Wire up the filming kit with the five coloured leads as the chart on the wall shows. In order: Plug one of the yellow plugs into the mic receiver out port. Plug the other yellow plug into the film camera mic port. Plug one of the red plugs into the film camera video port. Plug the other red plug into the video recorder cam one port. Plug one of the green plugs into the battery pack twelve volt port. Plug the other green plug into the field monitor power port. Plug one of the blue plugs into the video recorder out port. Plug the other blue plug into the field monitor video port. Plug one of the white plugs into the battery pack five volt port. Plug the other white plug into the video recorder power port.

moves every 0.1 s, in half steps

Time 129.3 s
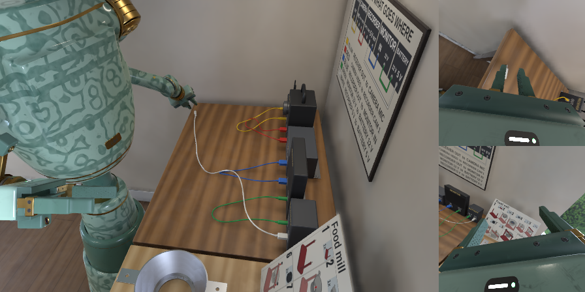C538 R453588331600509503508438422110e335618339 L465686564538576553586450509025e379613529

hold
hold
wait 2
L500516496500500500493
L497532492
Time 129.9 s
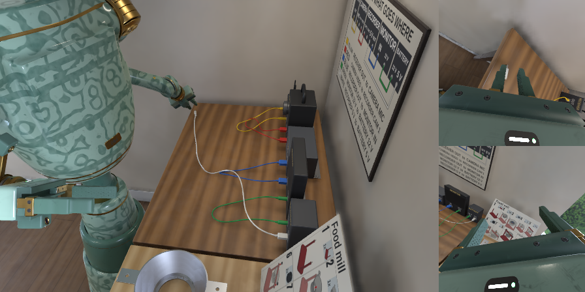C538 R453588331600509503508438422110e335618339 L465688564538576553586450509018e379614528

L497534492500502500500
L497528494
L498520496
L500514498
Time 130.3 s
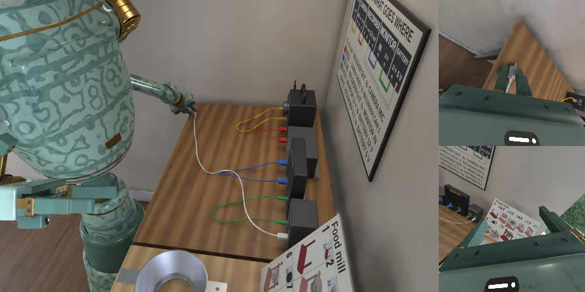C538 R453588331600509503508438422110e335618339 L464694562539576552586450508018e380616526

L500508500
L502506502
L506506501
L510508501e511502509
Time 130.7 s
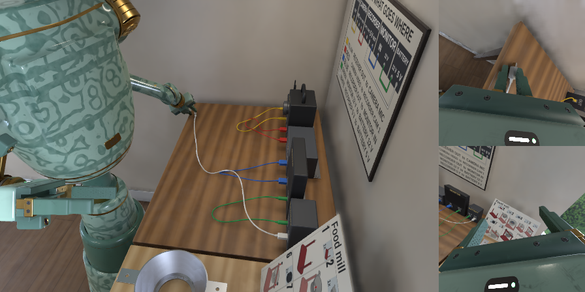C538 R452588331600509503508438422110e335618339 L465694562539575553586450508018e381617525

L510508503
L508510501
L506510501
L502510502499500506500
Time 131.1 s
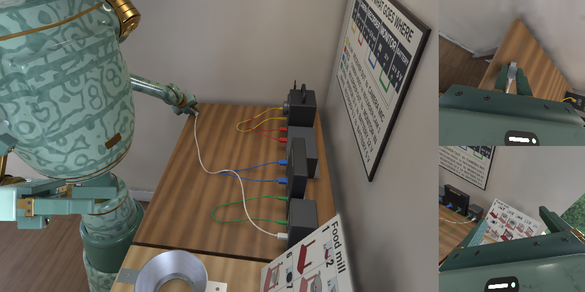C538 R453588331600509503508438422110e335618339 L467695563540575553586449508019e383618526

L500510500497500525500
L502510502493498545500
L504512501493500555500
L506512501493502555500e578524525
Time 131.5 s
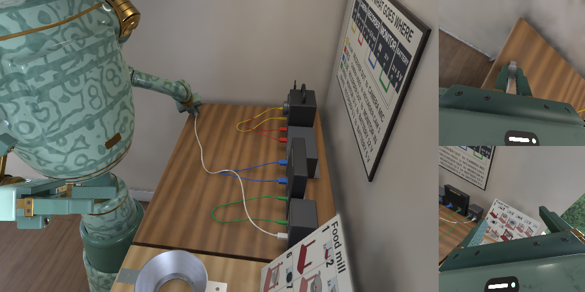C538 R453588331600509503508438422110e335618339 L467696563517585550596475510018e392620531

L506510501495502545500e568522516
L506506501496500531482e551516506
L504504501498500514500
hold
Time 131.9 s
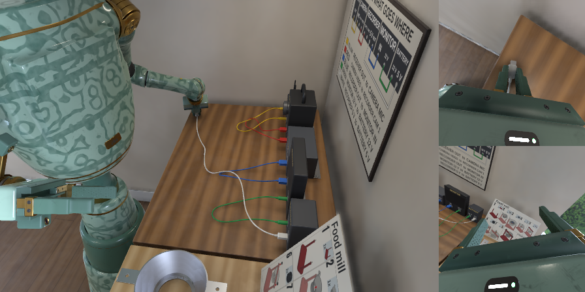C538 R453588331600509503508438422110e335618339 L468697563495588548600500510016e403624533

hold
L500500502500500500500
L500496502
L500488500
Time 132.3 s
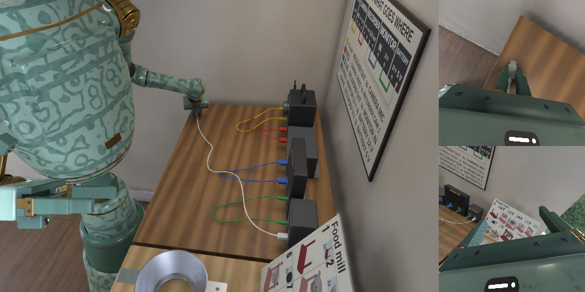C538 R453588331600509503508438422110e335618339 L468697563495587548600500509016e403624533

L500478500
L500474500
L500482500
hold
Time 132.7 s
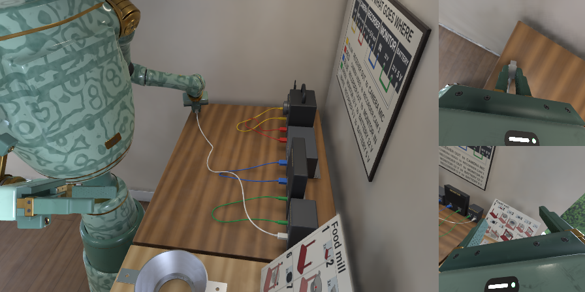C538 R453588331600509503508438422110e335618339 L468692563495588548600500509016e401623533

hold
hold
L507480491500508500500
L518460480500518500500
L533458460500534500500e496486517
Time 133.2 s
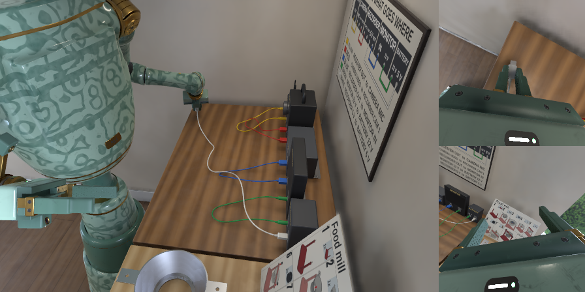C538 R453588331600509503508438422110e335618339 L470688561499588548600500503016e400623533

L552464435500550500500e507486523
L564474418500556500500e521494520
L573482406500558500500e536500516
L577488402500558500500e548502514
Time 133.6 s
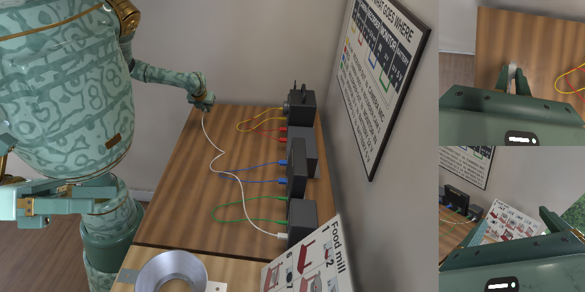C538 R453588331600509503508438422110e335618339 L483682544517587546593500464016e404621537

L576490398500558500500e556506511
L574494400500554500500e561508507
L574496398498554500500e569508502
L576498398498554500500e574508497
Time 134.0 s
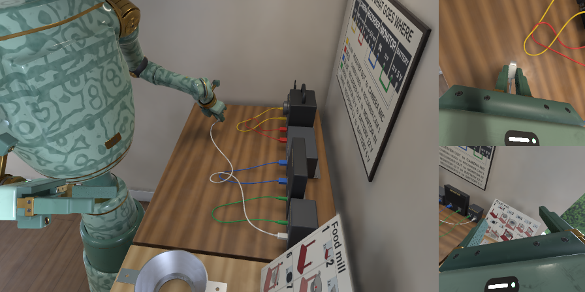C538 R453588331600509503508438422110e335618339 L499681522534587535570501429016e418623538

L576500398498552498500e578508492
L576500400498552498500e579504486
L578500400498552500500e582502482
L579502402498552500500
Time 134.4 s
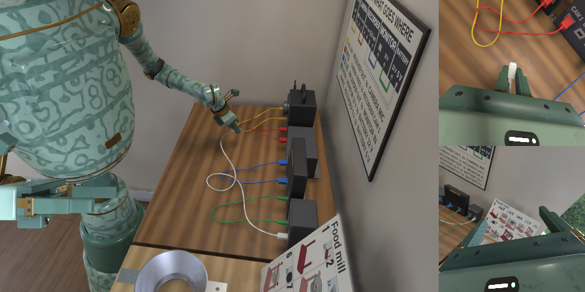C538 R453588331600509503508438422110e335618339 L516681500545587520538501408016e435625535

L581504401498552498500
L583506401498552498500
L579508408498552498500
L575512420498548498500
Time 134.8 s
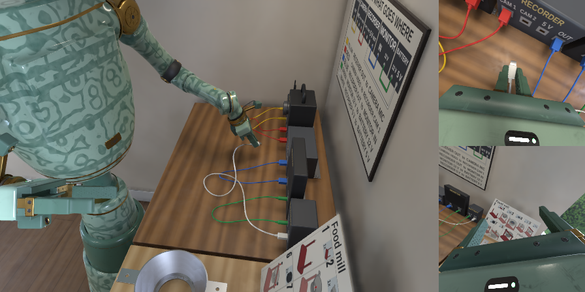C538 R453588331600509503508438422110e335618339 L533683479550587501500501400016e452624527

L567514439498538500500
L548514462498522500500
L530512482498508498500
L515508492
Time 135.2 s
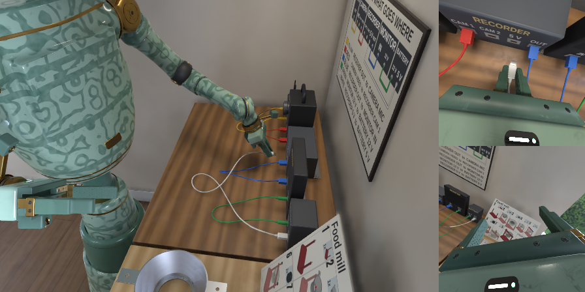C538 R453588331600509503508438422110e335618339 L544686470549587491482500402016e461623520

L506502497500500500500
L502500500
hold
L500500500
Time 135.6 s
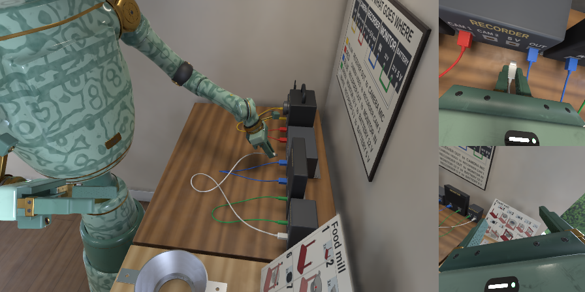C538 R453588331600509503508438422110e335618339 L544686469549587491482500402016e462623519

hold
hold
L514500502
L529502505
L531502506
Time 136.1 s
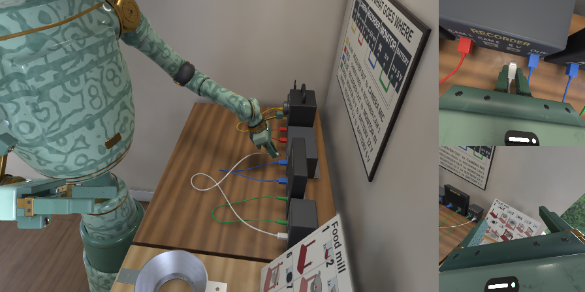C538 R453588331600509503508438422110e335618339 L549687470549587491482500402016e464623517

L527500505
L518500502
L512500499
L508498497
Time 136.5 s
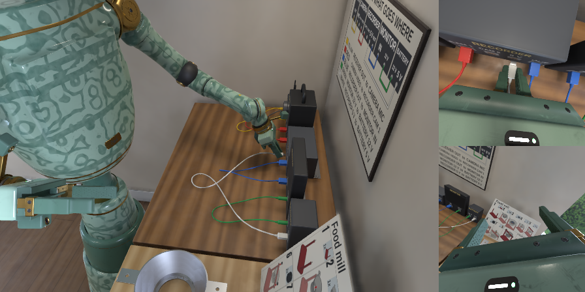C538 R453588331600509503508438422110e335618339 L552687470549587491482501402016e467622515

L506498499
L506500499
L508500499
L510498499
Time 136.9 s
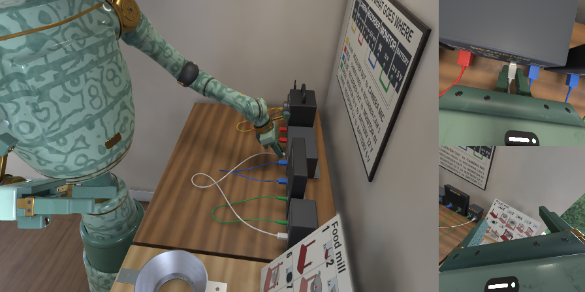C538 R453588331600509503508438422110e335618339 L554687470549587491482501402016e468622514

L514498498
L520498496
L524498495
hold
